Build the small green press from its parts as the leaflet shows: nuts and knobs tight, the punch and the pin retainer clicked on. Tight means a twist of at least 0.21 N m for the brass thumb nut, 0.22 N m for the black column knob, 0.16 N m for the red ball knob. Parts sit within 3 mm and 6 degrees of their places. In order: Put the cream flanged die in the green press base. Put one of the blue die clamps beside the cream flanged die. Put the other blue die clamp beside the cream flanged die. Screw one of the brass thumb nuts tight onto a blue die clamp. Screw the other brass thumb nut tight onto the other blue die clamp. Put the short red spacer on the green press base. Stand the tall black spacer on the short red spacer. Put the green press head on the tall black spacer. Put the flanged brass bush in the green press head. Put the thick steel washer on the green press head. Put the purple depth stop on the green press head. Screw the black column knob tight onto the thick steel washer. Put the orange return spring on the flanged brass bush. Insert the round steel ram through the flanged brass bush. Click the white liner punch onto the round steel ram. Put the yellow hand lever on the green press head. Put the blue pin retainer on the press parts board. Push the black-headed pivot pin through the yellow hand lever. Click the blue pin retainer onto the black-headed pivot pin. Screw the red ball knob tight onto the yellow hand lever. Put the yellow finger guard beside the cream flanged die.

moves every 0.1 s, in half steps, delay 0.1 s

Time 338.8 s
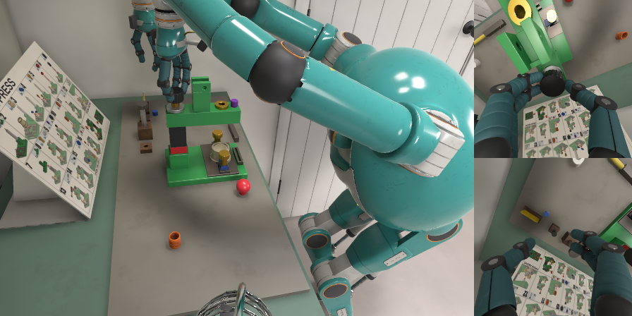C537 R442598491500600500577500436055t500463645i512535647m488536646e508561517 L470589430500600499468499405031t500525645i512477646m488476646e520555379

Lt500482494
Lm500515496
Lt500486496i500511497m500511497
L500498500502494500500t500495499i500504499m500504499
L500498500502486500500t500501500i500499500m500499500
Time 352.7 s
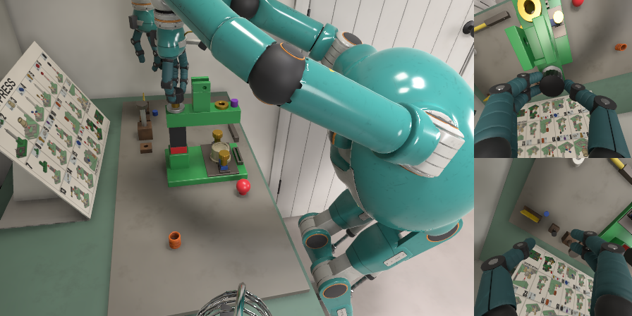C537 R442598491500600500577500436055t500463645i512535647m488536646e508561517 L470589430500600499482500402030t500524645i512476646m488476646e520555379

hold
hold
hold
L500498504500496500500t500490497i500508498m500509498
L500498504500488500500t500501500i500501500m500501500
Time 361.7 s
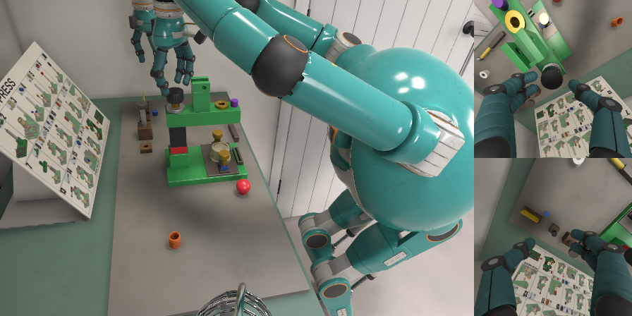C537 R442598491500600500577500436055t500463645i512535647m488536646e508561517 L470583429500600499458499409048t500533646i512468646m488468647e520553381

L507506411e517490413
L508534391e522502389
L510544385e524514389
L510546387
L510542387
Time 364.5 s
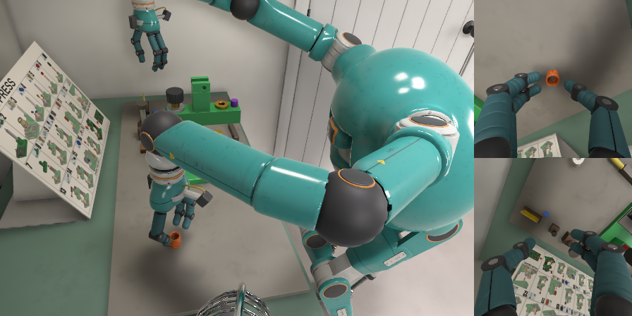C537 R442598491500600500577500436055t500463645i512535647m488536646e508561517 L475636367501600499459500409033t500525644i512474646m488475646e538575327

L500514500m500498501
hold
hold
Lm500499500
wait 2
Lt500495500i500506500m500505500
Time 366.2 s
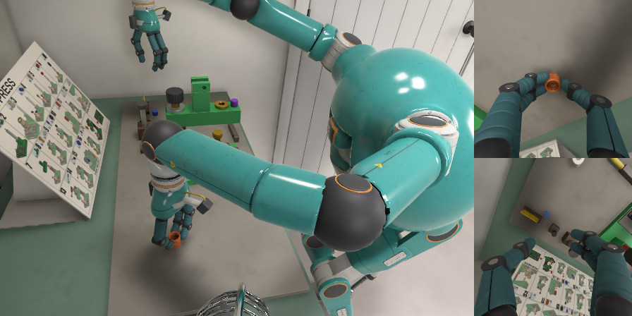C537 R442598491500600500577500436055t500463645i512535647m488536646e508561517 L475639367501600499459500409017t500519646i512486647m488484647e538576326

Lt500487495i500508497m500510497
L500492500i500508497m500510497
L500474500
L502448504m500510496
L504424508
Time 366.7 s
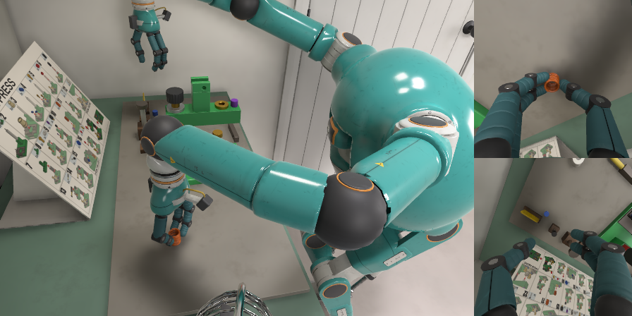C537 R442598491500600500577500436055t500463645i512535647m488536646e508561517 L475635367501600499459500409014t500517645i512486647m488484647e538575326

L519416523
L541424550498498500500e506460508
L558438571498496500500
L566448580500496500500
L569456584502496498500t500486495i500510496m500511496
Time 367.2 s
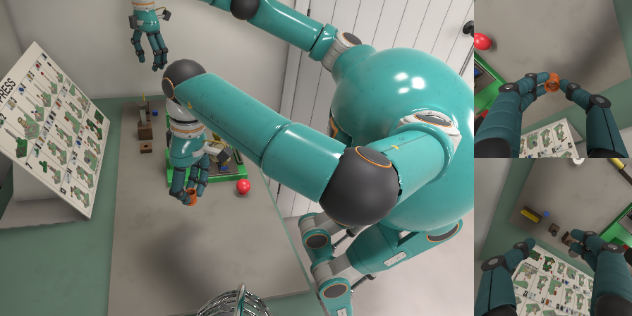C537 R442597491500600500577500436055t500463645i512535647m488536646e508561517 L485616379500600499461499408014t500517645i512486647m488485647e540567328

L569456584502496498500t500485494i500511495m500513495
L561454589500496498500t500483493i500512495m500514495e484464535
L549450591500494500500
L533446596502494500500t500486494i500509496m500512495
L517444599502494498500t500488495i500508497m500511496
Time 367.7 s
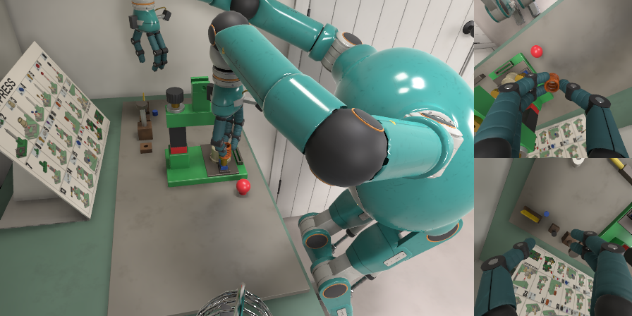C537 R442597491500600500577500436055t500463645i512535647m488536646e508561517 L501603403500600499465499406014t500517645i512487646m488485647e536558336

L499442600502494498500t500489496m500510496
L483442601500494500500e467462598
L477446595500496500500i500508497e475464597
L477450585500496500500e483470591
L482472565502496500500t500486495i500509497m500511496e488484569
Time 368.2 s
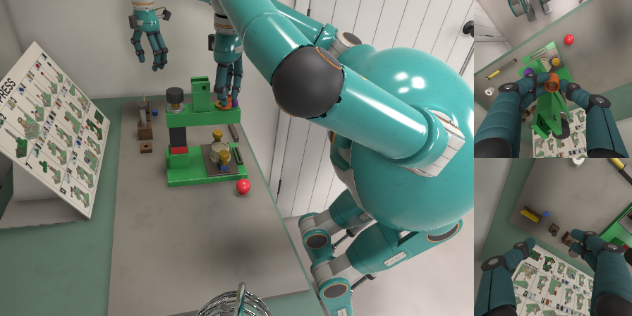C537 R442597491500600500577500436055t500463645i512535647m488536646e508561517 L498588429501600499470499405014t500517645i512487646m488485647e527549359

L490504537t500488495i500508497m500510496
L495524514
L498522504
L500514502
L500506500
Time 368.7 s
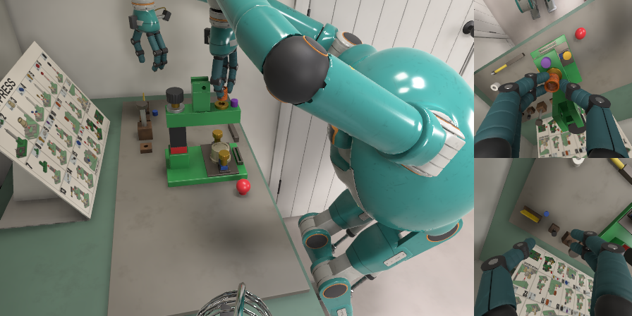C537 R442598491500600500577500436055t500463645i512535647m488536646e508561517 L496590436500600499471500404014t500517645i512486646m488484647e524548369

hold
hold
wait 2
L498500498
L498500496502500502500
L498502494
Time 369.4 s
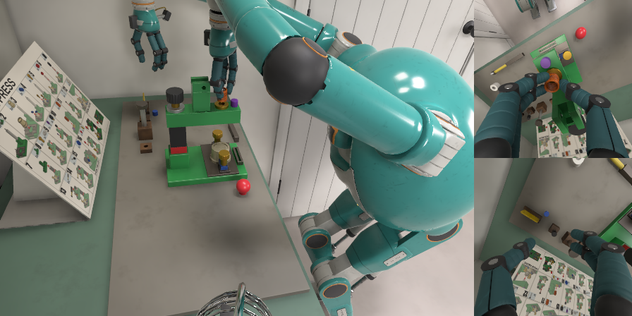C537 R442597491500600500577500436055t500463645i512535647m488536646e508561517 L496590436500600500471500404014t500517645i512486646m488484647e524549368

L498504496
L498504500
L500506502
hold
L500504500
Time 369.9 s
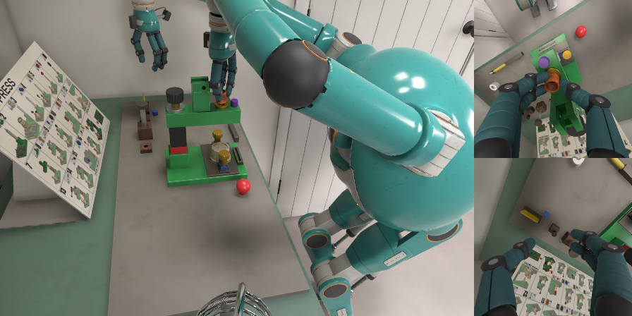C537 R442598491500600500577500436055t500463645i512535647m488536646e508561517 L496591436500600501471500404014t500517645i512486646m488484647e524550367

L500504500
hold
L500502500
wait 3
Lt500494498i500504499m500505498
Lt500501500i500501500m500501500
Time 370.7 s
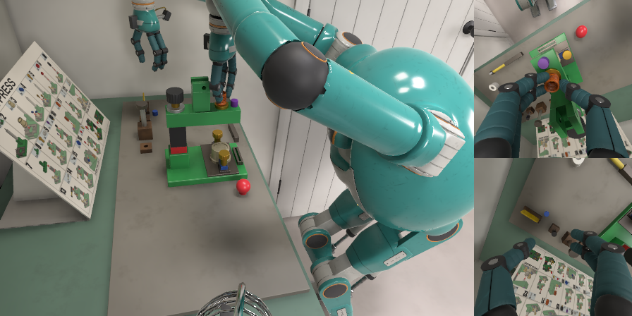C537 R442598491500600500577500436055t500463645i512535647m488536646e508561517 L496592435499600501471500404014t500517645i512486646m488484647e524550367

Lt500502500i500499500m500499500
Lt500502500i500497500m500497500
Lt500503500i500496500m500496500
Lt500506500i500491500m500493500
hold
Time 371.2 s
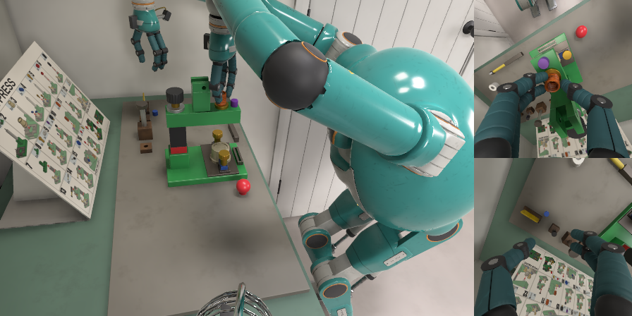C537 R442598491500600500577500436055t500463645i512535647m488536646e508561517 L496592435500600501471500404020t500520645i512484647m488481647e524550367

Lt500503500
hold
hold
hold
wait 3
L500488500
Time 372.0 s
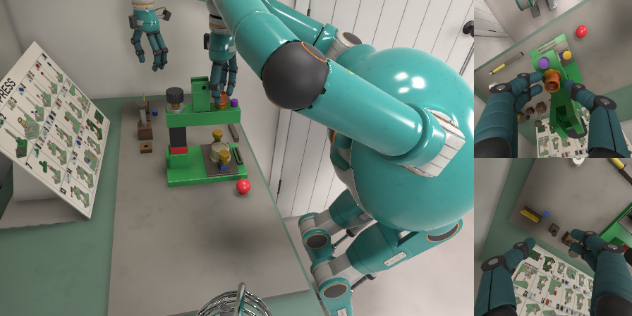C537 R442598491500600500577500436055t500463645i512535647m488536646e508561517 L496592435500600501471500404032t500525645i512476647m488476647e524550367

L500470500
L500446500
L500422500e517464521
L500418500498500502500e519460525
L500430500e517468523
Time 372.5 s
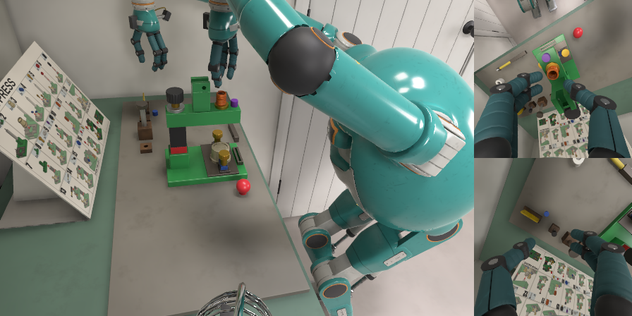C537 R442598491500600500577500436055t500463645i512535647m488536646e508561517 L496579435499600501471501404032t500525645i512476647m488476647e526545370

L500452500
L500470500
L500484500
hold
hold
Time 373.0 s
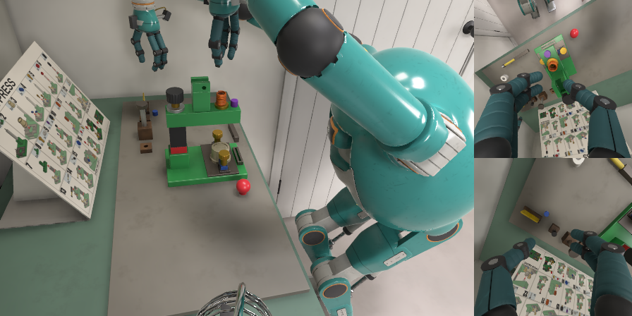C537 R442597491500600500577500436055t500463645i512535647m488536646e508561517 L496569435499600500471500404032t500525645i512476647m488476647e529540374

hold
B500498503
L500500500 B501493512
B502486525
B503480538
B504474549
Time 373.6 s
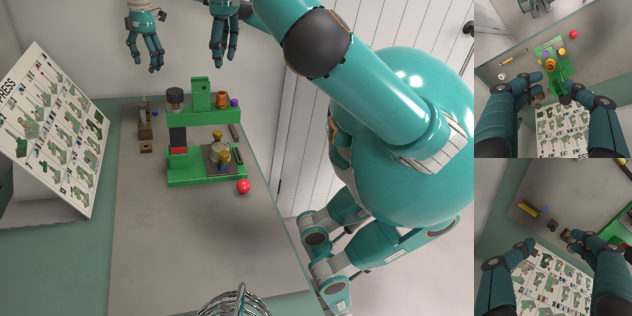C537 R439597486500600500580500440055t500463645i512535647m488536646e505561516 L496569433499600500476500403032t500525645i512476647m488476647e531540374

B506470556
B506467560
B506466561
B506468560
B505471555
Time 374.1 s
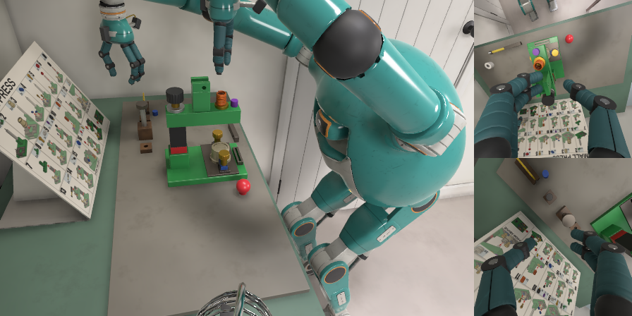C537 R428598465500600500591499458055t500463645i512535647m488536646e488561508 L495569425499600500497500400032t500525645i512476647m488476647e542540374

B504475547
B503481536
B502487524
hold
hold
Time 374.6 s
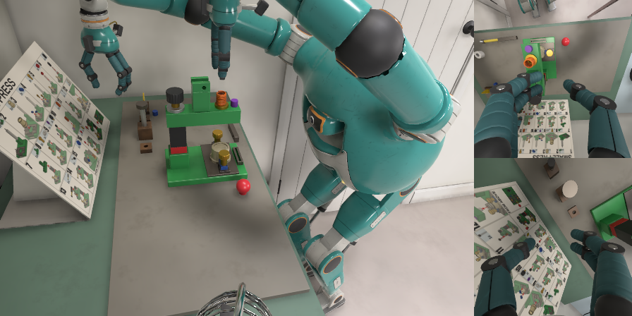C537 R424598450501600500596499471055t500463645i512535647m488536646e476561500 L496569420499600499511500401032t500525645i512476647m488476647e550540376

hold
hold
hold
R509504512502508498500 L503508484500508500500t500503500i500497500m500497500
R521508523506518496500 L510516461500518500500t500512500i500488500m500489500
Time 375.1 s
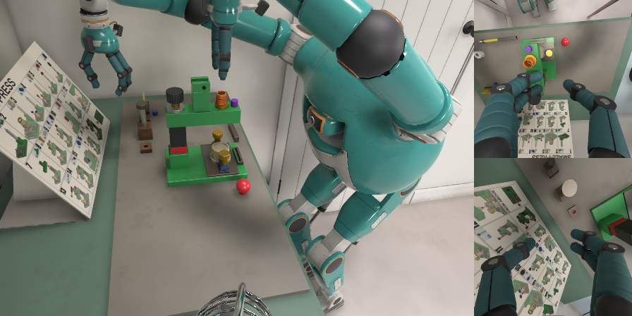C537 R425598450501600500595499470055t500463645i512535647m488536646e476561500 L496569419499600499510499401032t500525645i512476647m488476647e551540376

R534512540512528493500 L518528433500528500500t500512500i500488500m500488500
R545516552516536493500 L525538412500538500500
R549518555516540491500 L528544398500546500500e554522423
R545518552514538491500e503492554 L528546392498550498500e562520428
R532524536510528493500e506488538 L530546390498550498500t500501500e560532431
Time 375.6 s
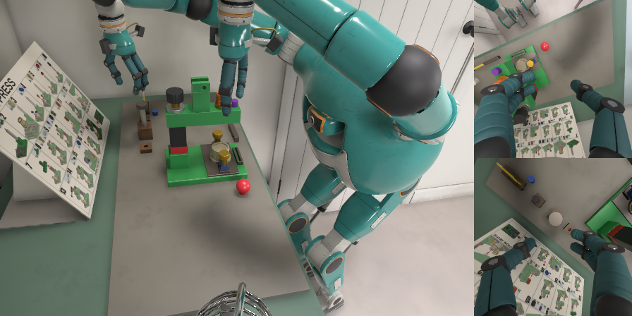C537 R435602462508599510583499444055t500463645i512535647m488536646e474561513 L502578398499600500478500403055t500537645i512464647m488464647e559547360

R517530517504514496500 L530548388500552500500e555542435
R504526504502504498500 L530548386500552500500e559542441
R500518502 L530546388498550500500e559540449
L528544396498548500500e552536459
L525540406498544498500e548532467
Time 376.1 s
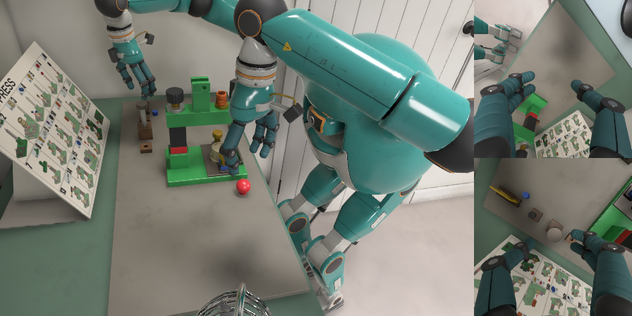C537 R439607466511599513577500436055t500463645i512535647m488536646e474561519 L510591368500600500436500423056t500537645i512464647m488464647e575557343

L520532427498534498500e537522478
L515522447498524500500
L508514468498516500500
L505508482500510500500
L502502492
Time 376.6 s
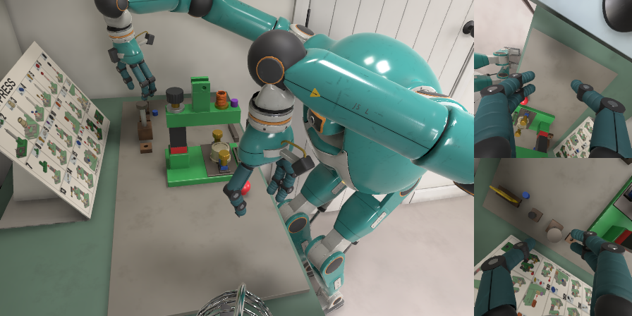C537 R439607466511599513577500436055t500463645i512535647m488536646e474561519 L515598353501600499419500442056t500537645i512464647m488464647e584562338

L500500498
hold
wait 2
R502516498t500501500i500499499m500499500
R502532498500500498500t500506499i500495499m500496499
R502542498t500503500i500496500m500497500
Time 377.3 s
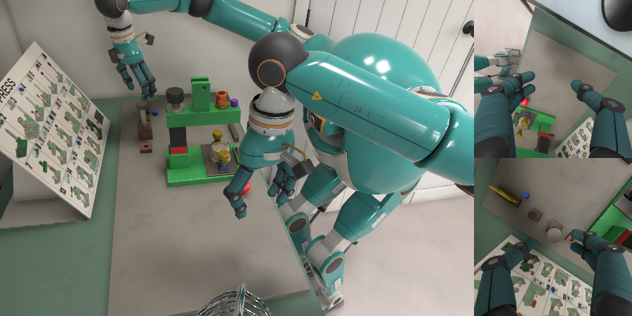C537 R439608466511599513577500436055t500463645i512535647m488536646e474561519 L515598352500600500418500442056t500537645i512464647m488464647e585563337

R502540498t500504500i500497500m500497500
R500530500t500510498i500492499m500492499
R500518500t500502500i500498500m500499500
R500510500t500499501i500501501m500500501
Ri500503501m500502501
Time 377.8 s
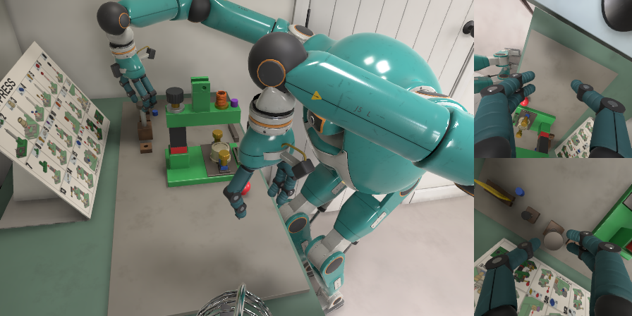C537 R439617466512598513577499436039t500473644i512528646m488529646e473565520 L515598352500600500418500442056t500537645i512464647m488464647e585563337

hold
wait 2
Rt500506500i500494500m500495500
hold
Rt500506500m500495500
Rt500506500i500494500m500495500
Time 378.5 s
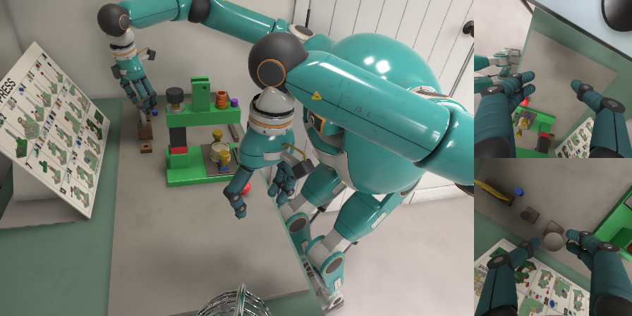C537 R439618466512598513577499436038t500472646i512527647m488528647e473565520 L515598352500600500418500442056t500537645i512464647m488464647e585563337

Rt500506500i500494500m500495500
Rt500506500i500494500m500495500
Rt500506500i500494500m500495500
Rt500500499i500499499m500495500
Rt500503499i500497499m500499500
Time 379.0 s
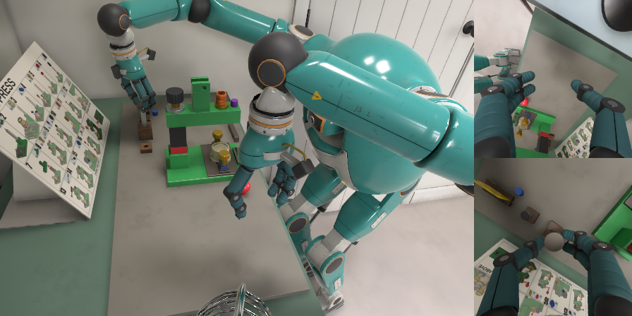C537 R439618466512598513577499436026t500479646i512522647m488522647e473565520 L515598352500600500418500442056t500537645i512464647m488464647e585563337

Rt500512496i500490497m500493498
Rt500522491i500484494m500487495
Rt500528487i500478492m500481492
hold
hold
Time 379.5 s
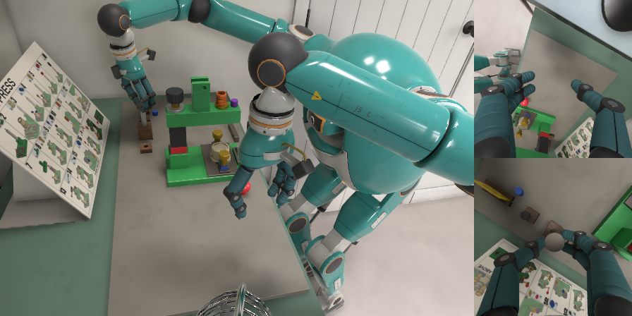C537 R439618466512598513577499436022t500481645i512520647m488520646e473565520 L515598352500600500418500442056t500537645i512464647m488464647e585563337

Rt500525488m500481493
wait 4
R500478500
R504456500500502502500
R518430501500506502500e512464501
R534412506502512500500
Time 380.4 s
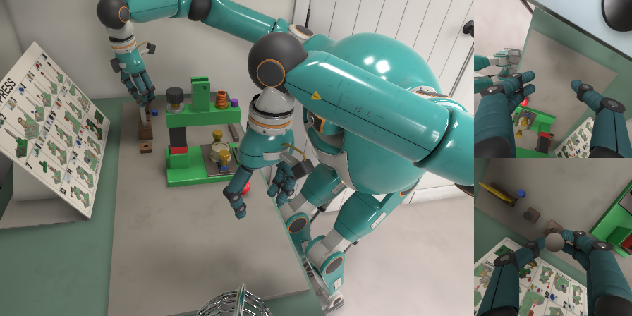C537 R440612466511599513576500435022t500481645i512520647m488520646e473564520 L515598352500600500418500442056t500537645i512464647m488464647e585563337

R559404509500520500500
R581410512500526500500
R591414507500530500500
R592414495500530500500e525456519
R589416475500528498500e526452497
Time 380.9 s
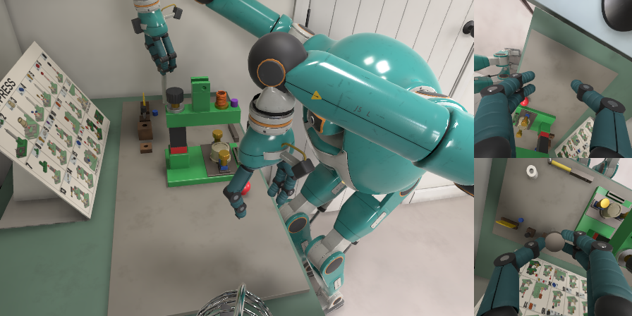C537 R458588468513599510561500420022t500481645i512520647m488520646e479553527 L515598353500600500418500442056t500537645i512464647m488464647e585563337

R588420457500528498500
R583428437500526498500
R576434426500524500500
R572438418500522500500e526454426
R572438416500520498500e534454424
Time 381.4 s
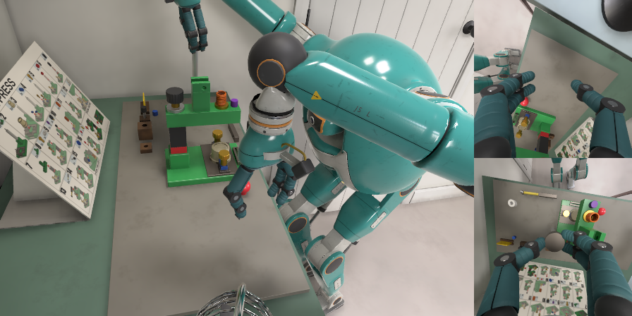C537 R480568453515599507540500408022t500481645i512520647m488520646e484541518 L515598352501600500418500442056t500537645i512464647m488464647e585563337

R568442420500520498500e536460424
R560452429500518500500e536468432
R541482450498512500500e524482459
R525510473498508500500
R509522489
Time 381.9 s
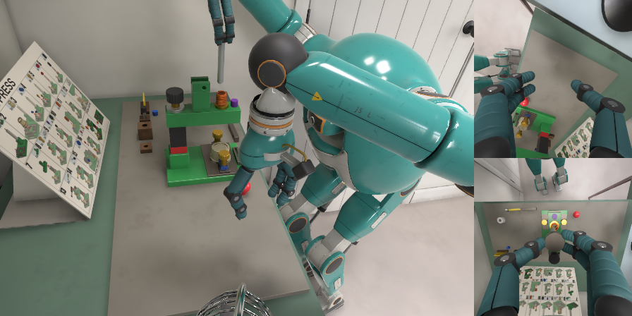C537 R496558436517598504526500403022t500481645i512520647m488520646e493532501 L515598352501600500418500442056t500537645i512464647m488464647e585563337

R502518498
R498510500
hold
hold
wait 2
R500500504498500500500
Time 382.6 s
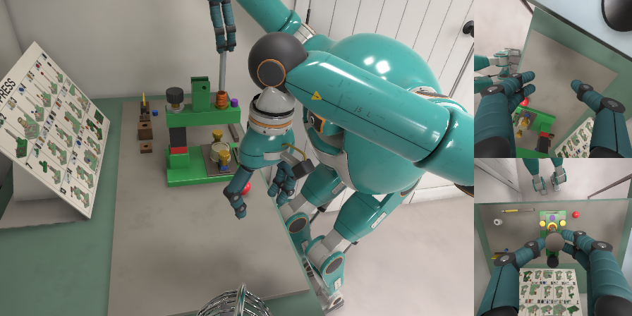C537 R496561435517598504525500403022t500481645i512520647m488520646e492533501 L515598352500600500418500442056t500537645i512464647m488464647e585563337

R498500508496500500500
R497500510494500500500
R498504506
R500508502
R500510500
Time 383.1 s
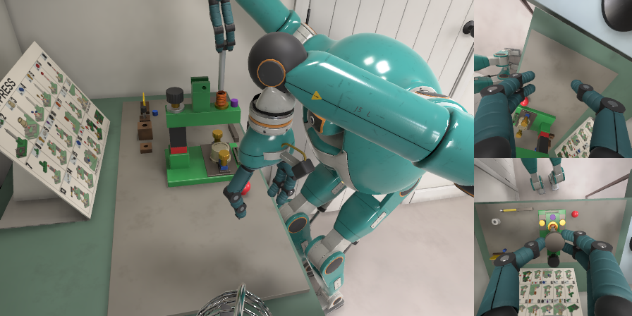C537 R496562437517599501525497403022t500481645i512520647m488520646e491534504 L515598353500600500418500442056t500537645i512464647m488464647e585563337

R500510500
R500510500
R500510500
R500510500
R500510500t500524489i500478491m500480492
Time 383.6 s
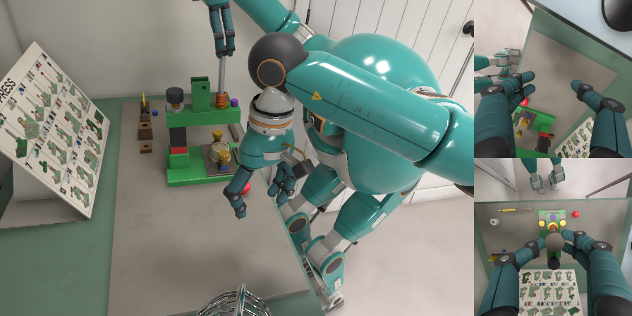C537 R496565437517599501525497403022t500481645i512520647m488520646e490535505 L515598352500600500418500442056t500537645i512464647m488464647e585563337

R500510500
R500510500
R500510500
R500510500
R500510500
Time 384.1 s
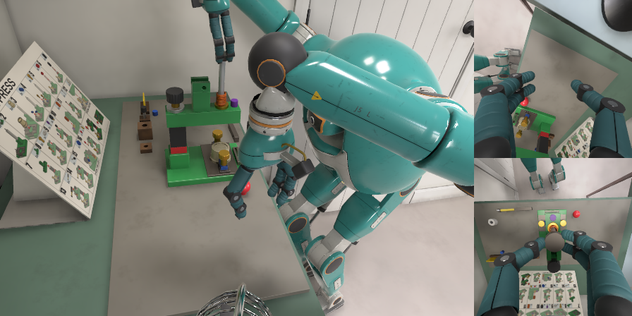C537 R496568436517599501525497403022t500481645i512520647m488520646e489536506 L515598352500600500418500442056t500537645i512464647m488464647e585563337

R500510500
R500508500
R500506500
R500504500
R500504500
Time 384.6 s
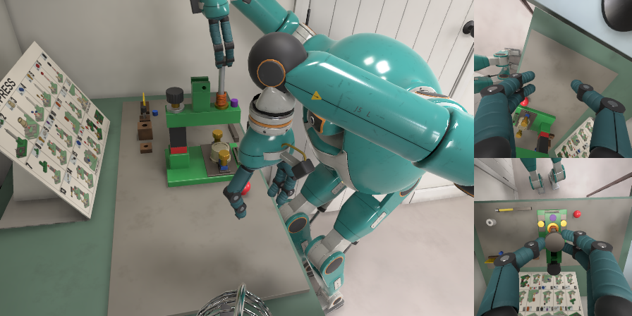C537 R496571436517599501525497403022t500481645i512520647m488520646e488537507 L515598352500600500418500442056t500537645i512464647m488464647e585563337

R500508500
R500508500e500498506
R500504500e502496506
hold
hold
